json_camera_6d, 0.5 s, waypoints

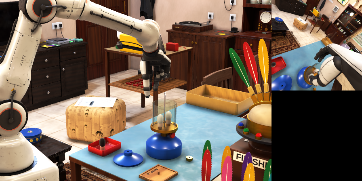R 59 -5 1668, 0 96 29, 26 -28 92, 74, tips 21 18 177, 34 113 178, 9 113 178, -14 57 94, -30 55 85. Camera 1549, 0 -96 -29
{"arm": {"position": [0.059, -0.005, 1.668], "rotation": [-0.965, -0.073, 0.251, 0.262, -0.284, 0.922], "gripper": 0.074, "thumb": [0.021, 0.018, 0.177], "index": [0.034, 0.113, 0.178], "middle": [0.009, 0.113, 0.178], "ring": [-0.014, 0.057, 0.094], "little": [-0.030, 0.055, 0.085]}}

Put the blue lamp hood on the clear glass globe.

{"arm": {"position": [-0.019, 0.074, 1.651], "rotation": [-0.983, -0.055, 0.175, 0.183, -0.282, 0.942], "gripper": 0.054, "thumb": [0.021, 0.027, 0.177], "index": [0.034, 0.102, 0.178], "middle": [0.009, 0.103, 0.178], "ring": [-0.014, 0.057, 0.093], "little": [-0.030, 0.055, 0.084]}}
